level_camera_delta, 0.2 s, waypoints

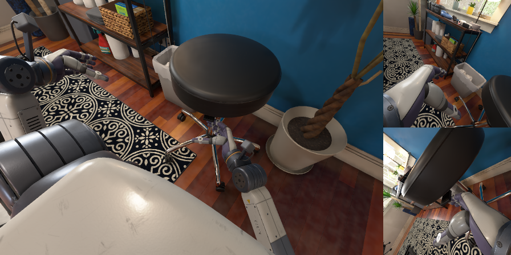R 41 500 347, -87 14 47, 48 15 86, 96, tips 15 -12 123, 22 105 124, 4 106 125, -13 107 122, -28 104 102. L -283 316 444, 65 62 44, 58 -3 -81, 96, tips 15 12 123, 21 -106 124, 4 -106 125, -13 -107 122, -28 -104 102. Camera 988, 0 82 58, 100 0 0

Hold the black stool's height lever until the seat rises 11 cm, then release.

R500483500501500499500t500500500i504496502 L500500500
